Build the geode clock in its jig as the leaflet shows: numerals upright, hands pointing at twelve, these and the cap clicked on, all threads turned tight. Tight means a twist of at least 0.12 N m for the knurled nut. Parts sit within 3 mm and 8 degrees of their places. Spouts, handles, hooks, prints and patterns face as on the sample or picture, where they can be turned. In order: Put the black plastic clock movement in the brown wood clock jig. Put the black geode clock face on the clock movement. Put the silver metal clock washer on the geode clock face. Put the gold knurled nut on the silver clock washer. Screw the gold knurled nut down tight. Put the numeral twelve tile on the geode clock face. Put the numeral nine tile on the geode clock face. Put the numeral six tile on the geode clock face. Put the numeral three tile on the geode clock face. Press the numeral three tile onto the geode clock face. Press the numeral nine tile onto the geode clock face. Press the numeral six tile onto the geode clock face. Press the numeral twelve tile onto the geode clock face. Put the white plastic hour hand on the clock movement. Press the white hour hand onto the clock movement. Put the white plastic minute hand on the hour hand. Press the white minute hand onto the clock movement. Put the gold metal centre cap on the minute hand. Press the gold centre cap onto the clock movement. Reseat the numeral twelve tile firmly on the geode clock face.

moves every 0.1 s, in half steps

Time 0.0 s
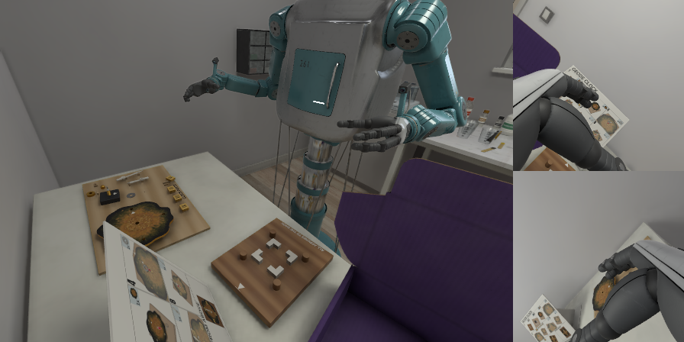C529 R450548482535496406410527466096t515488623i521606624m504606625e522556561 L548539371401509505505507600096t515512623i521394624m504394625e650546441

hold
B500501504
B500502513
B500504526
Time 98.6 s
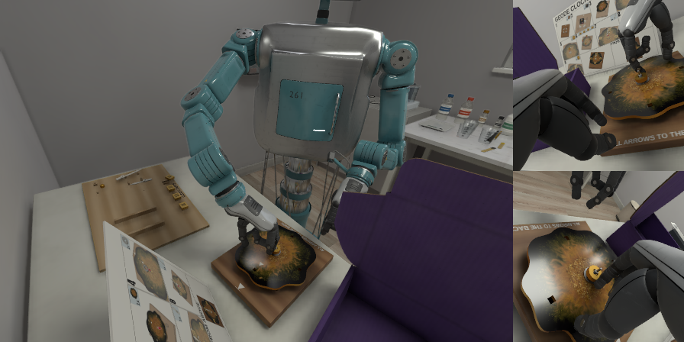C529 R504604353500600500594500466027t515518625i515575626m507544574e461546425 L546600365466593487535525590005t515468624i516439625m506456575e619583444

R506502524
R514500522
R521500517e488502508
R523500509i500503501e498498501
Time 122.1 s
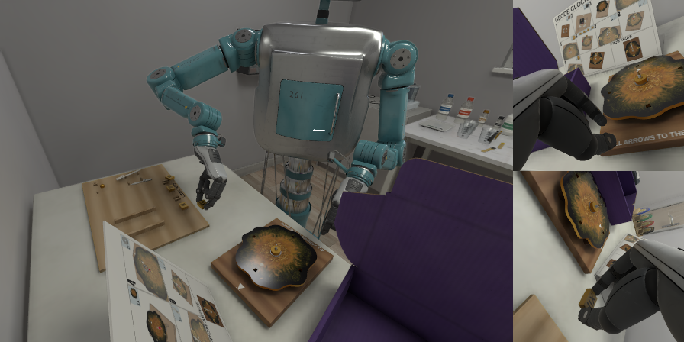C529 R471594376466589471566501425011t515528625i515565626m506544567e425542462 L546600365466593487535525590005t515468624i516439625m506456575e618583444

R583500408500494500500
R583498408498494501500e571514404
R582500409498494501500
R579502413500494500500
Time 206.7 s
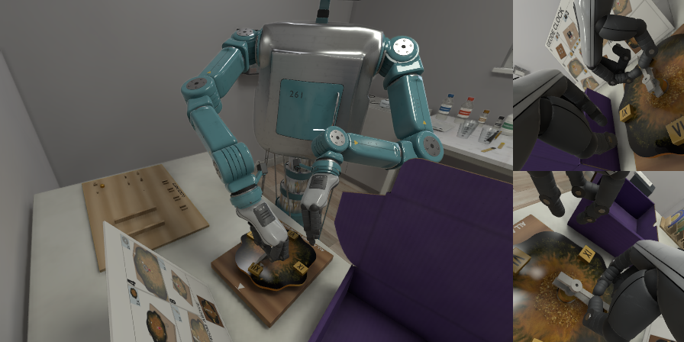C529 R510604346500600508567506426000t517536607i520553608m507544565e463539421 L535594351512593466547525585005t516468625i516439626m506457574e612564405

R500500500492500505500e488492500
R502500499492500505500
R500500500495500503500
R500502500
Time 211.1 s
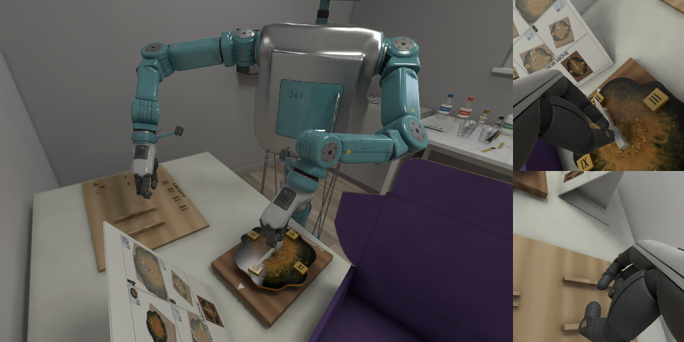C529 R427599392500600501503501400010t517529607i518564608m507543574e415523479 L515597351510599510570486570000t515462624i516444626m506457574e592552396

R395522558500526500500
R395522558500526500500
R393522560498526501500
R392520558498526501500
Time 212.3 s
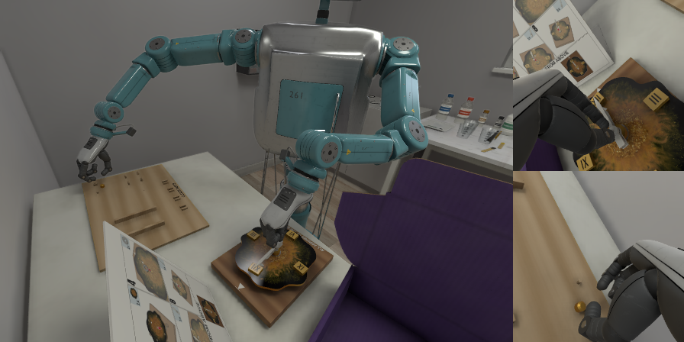C529 R373609422500600500458500409010t517529607i518564608m507543574e414519493 L515598351510599510570486570000t515462624i516444626m506457574e592552396

R495502503500502500500
hold
hold
hold
R500500500 L500504500
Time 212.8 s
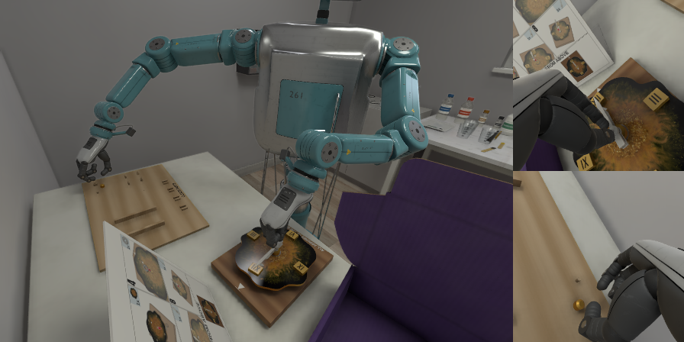C529 R373609422500600500458500409010t517529607i518564608m507543574e414520493 L515598351510599510570486570000t515462624i516444626m506457574e592552396

L500506500
L500508500
L500508500
L500508500
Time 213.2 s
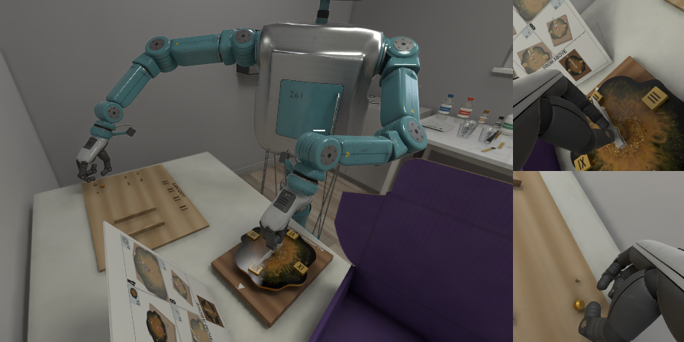C529 R373609422500600500458500409010t517529607i518564608m507543574e414520493 L515599351510599510570486570000t515462624i516444626m506457574e592552396

L500510500
L500512500
L500514500
L503516501
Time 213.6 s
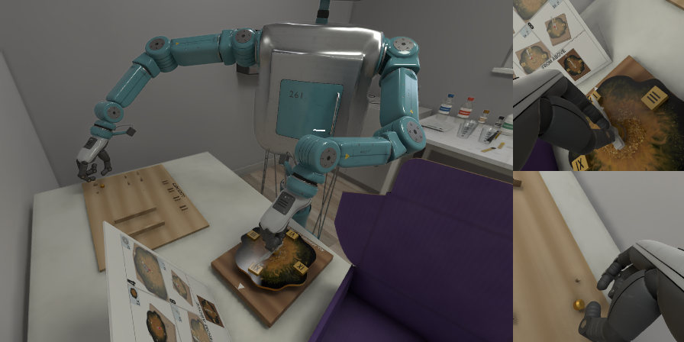C529 R373609422500600500458500409010t517529607i518564608m507543574e414520493 L515600351509599510570487570000t515463624i516446625m506457574e591553397

L504518502i500498500
Lt500499500
L504518502
Li500497501
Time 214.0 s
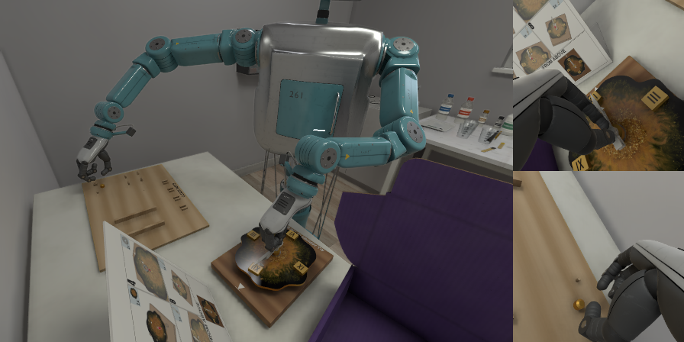C529 R373609422500600500458500409010t517529607i518564608m507543574e414520493 L515600351509599509570487571000t515463624i516446625m506457574e591553397

hold
Rt500499500i499502500 Lt500502500i499493501
R499506498 L504512502t499505500i498489501
R500512500 L504506502t499506500i498488501
R500520500 L503498501t499507500i498488501
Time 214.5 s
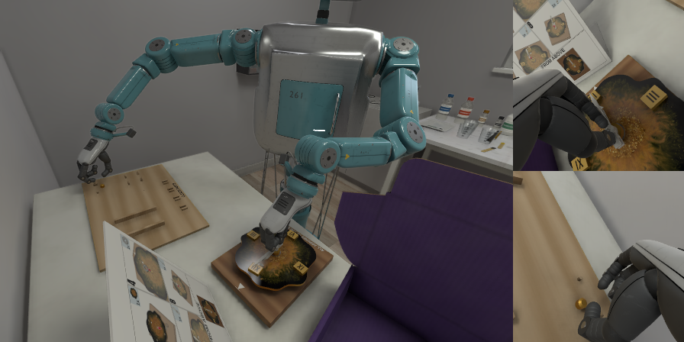C529 R373611422500600500458500409011t517528607i517566608m507543574e414520492 L515600351510599510570486570002t515466624i516442624m506456574e591553397

R500526500 L502492499t500506500i498488502
R502530499 L499492498t500501500
R500530500e503514486 Lt501499500i500499501
R500524500e503508486 L500490500i501505500
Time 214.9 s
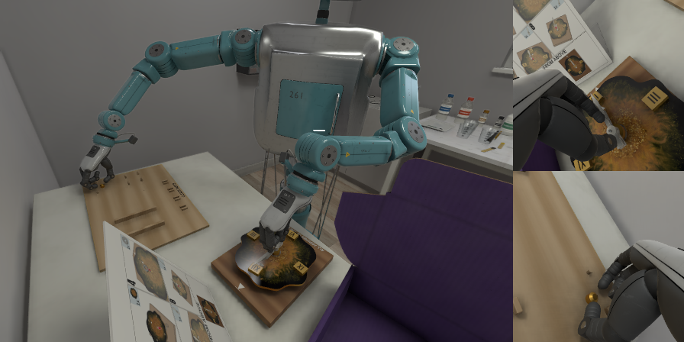C529 R373617422500600500458500409012t517528607i517566608m507543574e415524490 L515599351510599510570486570009t515469624i515433626m506456574e591552397

R500516500 L500482500i501506499
L500476500i500505499
L500478500
L500486500i500501500
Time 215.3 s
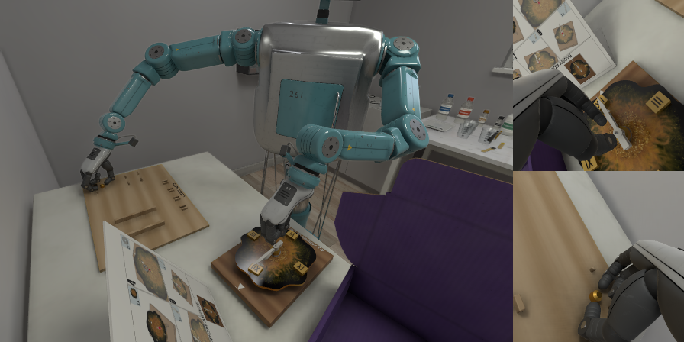C529 R373618422500600500458500409011t517528607i517566608m507543574e415525488 L515594351510599510570486570006t515468624i515438625m506456574e592551396

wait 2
Rt500503500i500497500
Rt501505500i501495500
Ri501495500
Rt500503500i501495500
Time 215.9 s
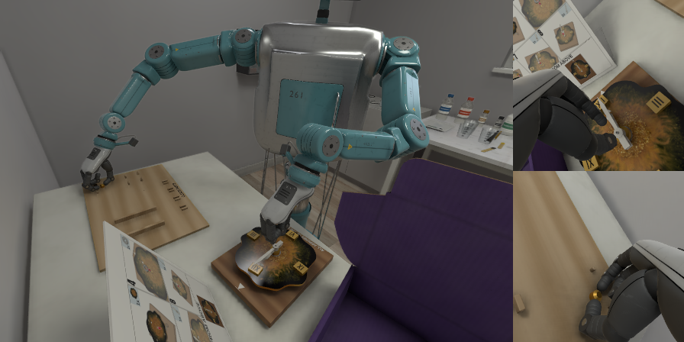C529 R373618422500600500458500409006t518532607i518562608m507543574e415525488 L515594351510599510570486570006t515468624i515438625m506456574e592550396

Ri501495500
Ri501495500
Rt500498499i500499499
Rt501500498i500498498m500500499
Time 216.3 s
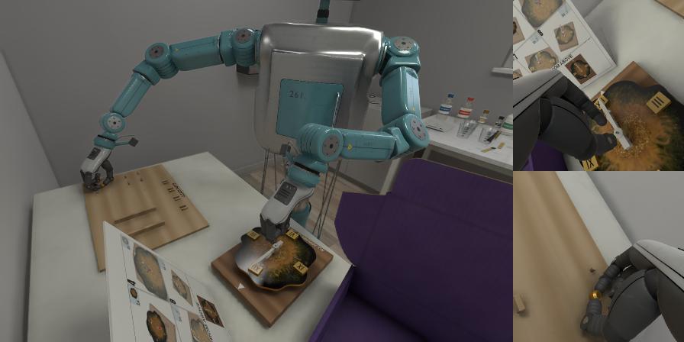C529 R373618422500600500458500409003t517532607i519558608m507543574e415525488 L515594351510599510570486570006t515468624i515438625m506456574e592550396

Rt501502498i500498498m500500497
hold
Rt500503499i500497499m500500497
Rm500500497
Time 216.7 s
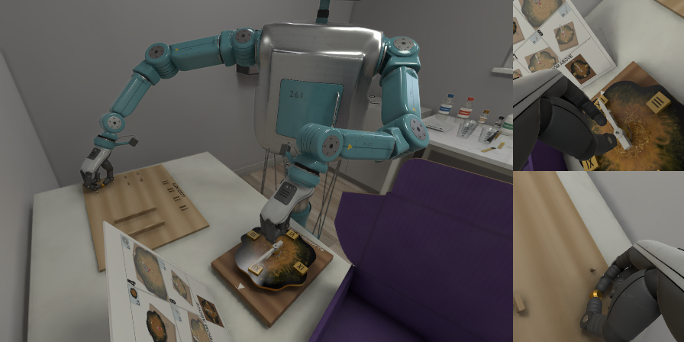C529 R373618422500600500458500409002t518534606i519558607m507544571e415525488 L515594351510599510570486570006t515468624i515438625m506456574e592551396

Rm500500497
Rt500502499i501496499m500500497 L501500502
R500490500m500500497 L504500507499498503500
R502478499 L511498514500496504500
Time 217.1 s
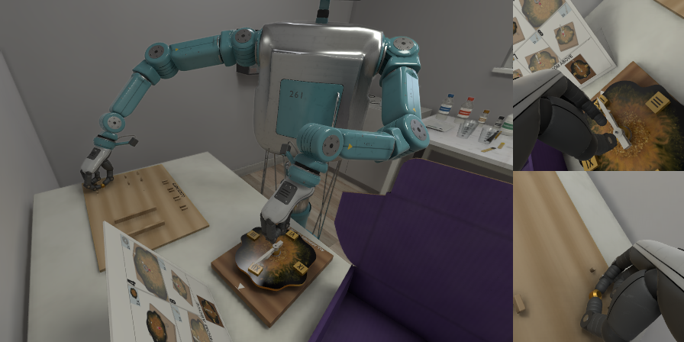C529 R373618422500600500458500409002t518534606i519558608m507544567e415524489 L515594351509599510569487571006t515468624i515438625m506456574e592551396

R505462497500498500500m500501498 L521498529498494508500
R511450495500496500500 L531500540498490511500
R526440488500494500500 L540502550495486515500
R542436480500490500500 L550500556494482520500
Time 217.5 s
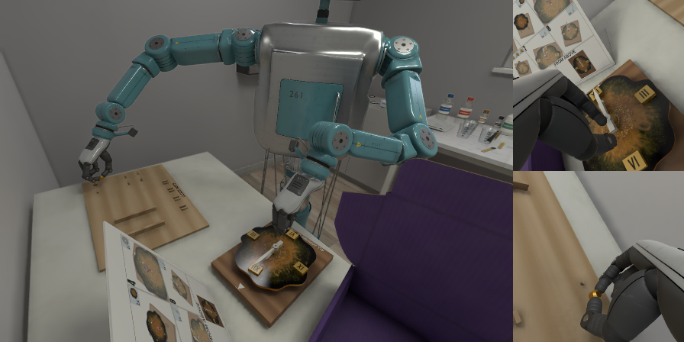C529 R376608421500600500461500408002t518534606i519558608m507545565e414518493 L521594359500600508565494576006t515468624i515438625m506456574e604558400

R563438469500484500500 L563500552492478524500
R583444458500480500500 L572502544491476527500e601538554
R599458450500476500500 L571502528490476525500
R606472446499474498500 L564502511489478524500
